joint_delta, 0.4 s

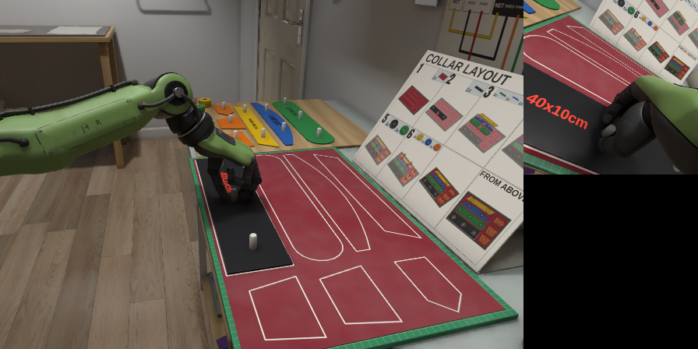R joints 31 25 66 -67 37, 625 -434 32, 3 0 -100, 72 -69 3, 21, tips 15 29 125, 23 64 126, 6 64 126, -10 41 61. Torso joints 712. Base. Camera 134 -845 397, 73 51 -45, 59 -81 3

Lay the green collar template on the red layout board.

R502502510486503502t500499500i501501500m500502500r500499505 B500500500
